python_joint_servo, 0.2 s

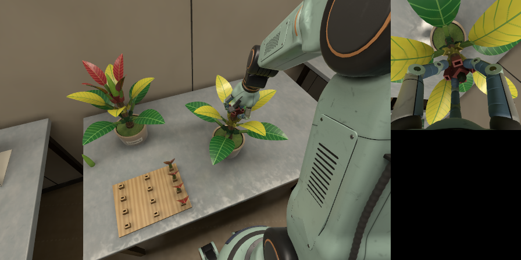R joints 19 13 115 12 34 -29, 446 -138 292, 22 0 -97, 97 0 22, 35, tips 0 -25 145, 23 11 146, -23 11 146. Torso joints 288. Base. Head -20 53. Camera 41 184 811, 57 -21 -80, -34 -94 0
arm.servo_j([0.337, 0.229, 2.009, 0.208, 0.585, -0.498])
arm.gripper.move(0.035)
arm.move_thumb(0.000, -0.025, 0.145)
arm.move_index(0.023, 0.011, 0.146)
arm.move_middle(-0.023, 0.011, 0.146)
torso.move(0.288)
base.move(0.000, 0.000, 0.000)
head.move(-0.352, 0.921)

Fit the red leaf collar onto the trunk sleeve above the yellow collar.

arm.servo_j([0.337, 0.225, 2.007, 0.206, 0.590, -0.496])
arm.gripper.move(0.038)
arm.move_thumb(0.000, -0.027, 0.147)
arm.move_index(0.024, 0.013, 0.146)
arm.move_middle(-0.024, 0.013, 0.146)
